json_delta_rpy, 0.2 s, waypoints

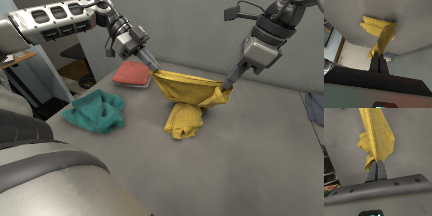R 454 78 969, -6 26 -96, 98 19 -1, 4. L 411 293 968, 14 -76 -64, 98 18 0, 3. Base. Head 36 46. Camera 106 47 1181, 57 41 -72, 58 -81 0

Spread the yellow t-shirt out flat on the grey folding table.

{"right": {"position": {"x": 2.4, "y": -1.8, "z": 0.5}, "rotation": {"roll": -0.3, "pitch": -0.2, "yaw": -0.1}, "grip": 0.05}, "left": {"position": {"x": 1.9, "y": 2.1, "z": 0.9}, "rotation": {"roll": 0.2, "pitch": 0.1, "yaw": 0.2}, "grip": 0.00}}
